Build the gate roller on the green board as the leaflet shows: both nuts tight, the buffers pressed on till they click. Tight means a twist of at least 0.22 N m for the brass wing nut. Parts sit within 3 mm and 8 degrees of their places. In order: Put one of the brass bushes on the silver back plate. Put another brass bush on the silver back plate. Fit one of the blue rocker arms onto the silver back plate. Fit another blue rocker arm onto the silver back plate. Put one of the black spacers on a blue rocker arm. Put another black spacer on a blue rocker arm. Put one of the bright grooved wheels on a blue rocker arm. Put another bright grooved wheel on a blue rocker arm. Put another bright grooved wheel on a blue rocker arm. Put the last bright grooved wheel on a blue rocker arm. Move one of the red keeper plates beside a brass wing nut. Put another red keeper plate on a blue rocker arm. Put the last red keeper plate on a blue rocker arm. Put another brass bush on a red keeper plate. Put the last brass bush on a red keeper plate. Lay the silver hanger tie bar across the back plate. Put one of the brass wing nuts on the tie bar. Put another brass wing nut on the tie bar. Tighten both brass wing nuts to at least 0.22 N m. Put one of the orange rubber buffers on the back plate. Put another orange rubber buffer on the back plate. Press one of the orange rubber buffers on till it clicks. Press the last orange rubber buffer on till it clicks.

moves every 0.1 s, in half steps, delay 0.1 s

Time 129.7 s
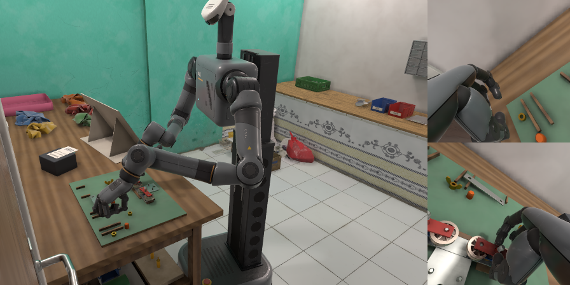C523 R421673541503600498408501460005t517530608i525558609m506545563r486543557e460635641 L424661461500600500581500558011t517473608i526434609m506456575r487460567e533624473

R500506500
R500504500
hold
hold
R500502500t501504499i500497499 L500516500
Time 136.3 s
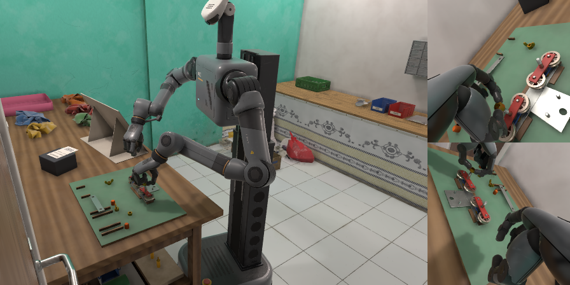C523 R416661575501600500466500406012t517526608i526566609m506543575r487540566e450594682 L437667517498600500598502518003t517468607i525443609m506455563r486457556e543631484

L500500500501500498500
hold
L500500500
L501502498499500502500
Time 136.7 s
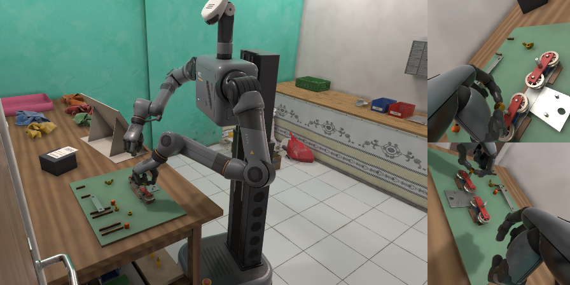C523 R416661575501600500466500406012t517526608i526566609m506543575r487540566e450594682 L437667517499600500598501518003t517468607i525443609m506455563r486457556e543631484

L501504498500500504500
L502506501500500504500
L502506501
L500506500
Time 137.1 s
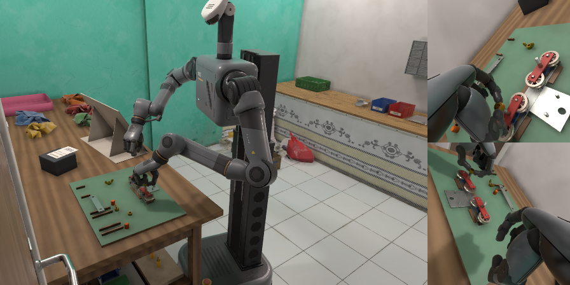C523 R416661575501600500466500406012t517526608i526566609m506543575r487540566e450594682 L438668517497600500598503518003t517468607i525443609m506455563r486457556e544630484

L500504500
L500504500
L500506500
L500508500
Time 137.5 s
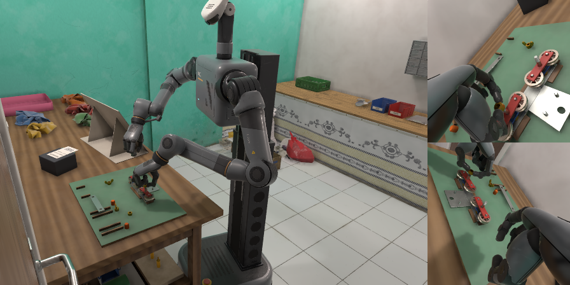C523 R416661575501600500466500406012t517526608i526566609m506543575r487540566e450594682 L437669517496600500598503518003t517468607i525443609m506455563r486457556e545630484

L500510500
L500510500
L500510500
L500510500
